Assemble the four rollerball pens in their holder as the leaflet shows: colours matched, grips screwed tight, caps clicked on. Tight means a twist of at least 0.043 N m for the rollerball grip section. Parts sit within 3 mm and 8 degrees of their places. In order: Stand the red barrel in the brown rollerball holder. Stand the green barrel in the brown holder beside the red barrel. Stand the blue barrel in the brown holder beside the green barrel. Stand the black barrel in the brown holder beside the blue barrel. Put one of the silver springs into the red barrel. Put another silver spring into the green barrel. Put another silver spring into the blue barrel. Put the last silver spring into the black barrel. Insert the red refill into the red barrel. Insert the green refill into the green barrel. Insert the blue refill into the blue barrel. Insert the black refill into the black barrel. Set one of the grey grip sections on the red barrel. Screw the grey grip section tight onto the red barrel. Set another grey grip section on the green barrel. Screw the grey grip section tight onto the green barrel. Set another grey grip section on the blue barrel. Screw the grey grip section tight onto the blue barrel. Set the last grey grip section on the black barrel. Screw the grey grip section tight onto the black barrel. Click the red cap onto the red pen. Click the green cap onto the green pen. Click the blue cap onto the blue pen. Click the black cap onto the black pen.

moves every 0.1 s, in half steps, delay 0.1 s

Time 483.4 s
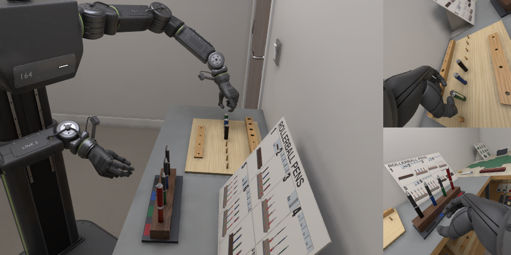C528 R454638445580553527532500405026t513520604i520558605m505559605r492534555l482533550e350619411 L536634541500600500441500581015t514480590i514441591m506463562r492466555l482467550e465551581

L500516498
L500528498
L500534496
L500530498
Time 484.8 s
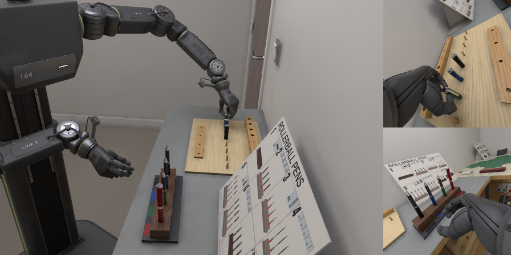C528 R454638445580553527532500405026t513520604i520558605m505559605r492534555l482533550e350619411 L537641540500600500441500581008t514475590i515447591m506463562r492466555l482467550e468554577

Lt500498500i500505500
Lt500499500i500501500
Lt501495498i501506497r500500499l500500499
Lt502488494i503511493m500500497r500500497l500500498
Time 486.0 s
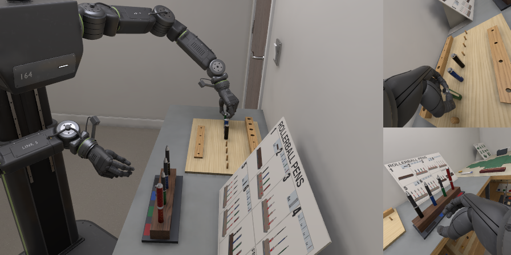C528 R454638445580553527532500405026t513520604i520558605m505559605r492534555l482533550e350619411 L537641540500600500441500581004t515473590i515450592m506463555r492466550l482467546e468554578

L498470498
L496452498
L494438494m500499499r500499499l500499499
L489424483
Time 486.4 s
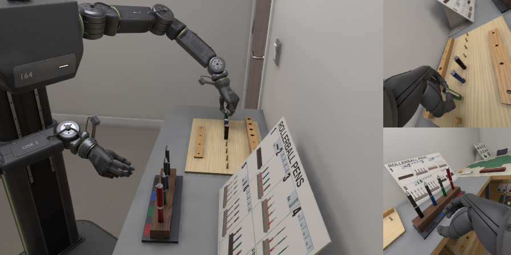C528 R454638445580553527532500405026t513520604i520558605m505559605r492534555l482533550e350619411 L537636540500600500441500581004t515473590i515450592m506463554r492466549l482467544e465551580

L484414467
L473426443
L464444420r500499499l500499499
L457462400
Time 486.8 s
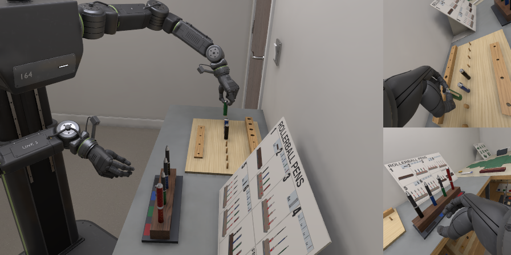C528 R454638445580553527532500405026t513520604i520558605m505559605r492534555l482533550e350619411 L534623534500600500441500581004t515473590i515450592m506462553r492465548l482466543e461548584

L452470390
L450474386498498500500
L448476385
L448476385
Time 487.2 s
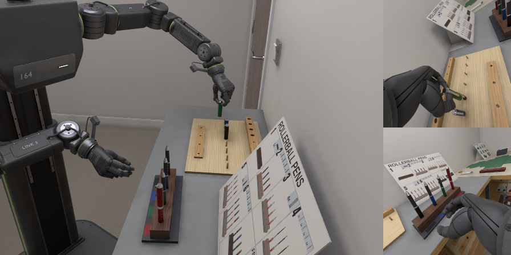C528 R454638445580553527532500405026t513520604i520558605m505559605r492534555l482533550e350619411 L526618515500600500441500580004t515473590i515450592m506462553r492465547l482465543e463549582

L448476385
L448476387500498500500
L448476385e548508453
L448476385
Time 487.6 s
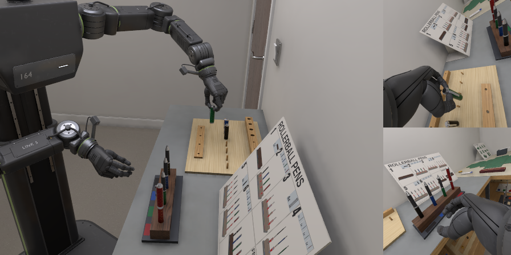C528 R454638445580553527532500405026t513520604i520558605m505559605r492534555l482533550e350619411 L517614494500600500440500580004t515473590i515450592m506462553r492465547l482465543e470551575

L448476385
L448478387
L448478387
L450476386
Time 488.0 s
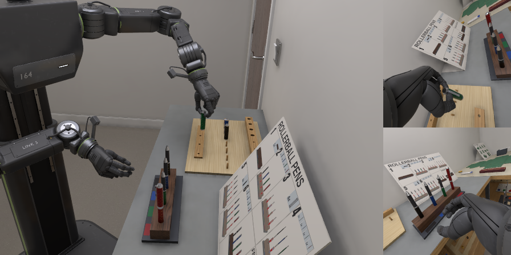C528 R454638445580553527532500405026t513520604i520558605m505559605r492534555l482533550e350619411 L508610474500600500440500580004t515473590i515450592m506462553r492465547l482465543e479553563

L448476387498498500500e549504401
L448476385
L448476387
L448476387
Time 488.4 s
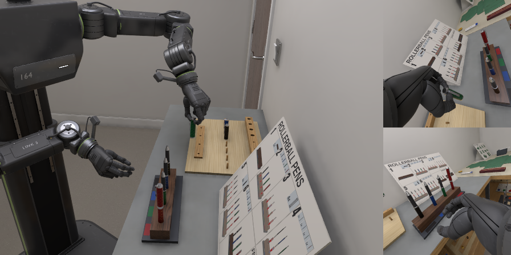C528 R454638445580553527532500405026t513520604i520558605m505559605r492534555l482533550e350619411 L500606454500600500439500579004t515473590i515450592m506462553r492465547l482465543e487553545

L448476387
L448478387
L448476389500498500500
L453478396e500494382
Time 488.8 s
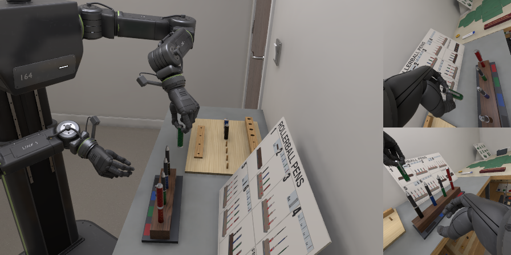C528 R454638445580553527532500405026t513520604i520558605m505559605r492534555l482533550e351619411 L491602434500600500439500579004t515473590i515450592m506462553r492465547l482465543e491554525

L457482406e495492398
L464494424e492494418
L471508443e491504438
L482516467e492512462
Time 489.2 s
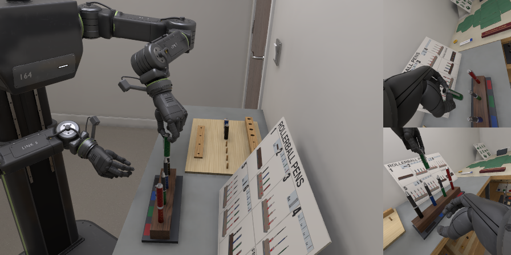C528 R454638444580553527532500405026t513520604i520558605m505559605r492534555l482533550e350619411 L484600418499600500438499579004t515473590i515450592m506462553r492465547l482465543e489553509

L491516484
L498512496
hold
L498504502
